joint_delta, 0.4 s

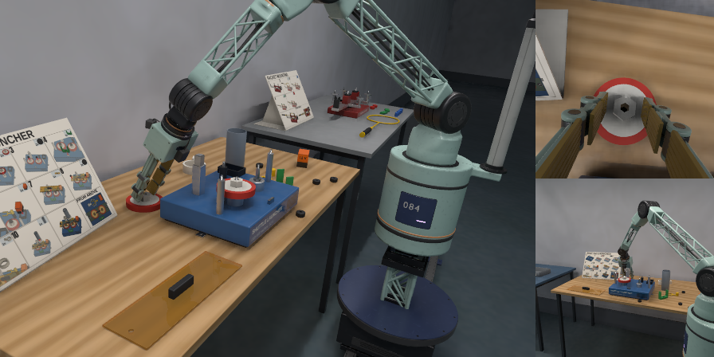R joints 40 53 86 -46 31 -91, 710 -725 44, -1 -47 -89, -100 2 0, 55. Torso joints 39. Base. Camera 1625 92 570, -85 -39 -36, -45 89 9

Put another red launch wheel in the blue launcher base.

R501501504489491509456 B500500500
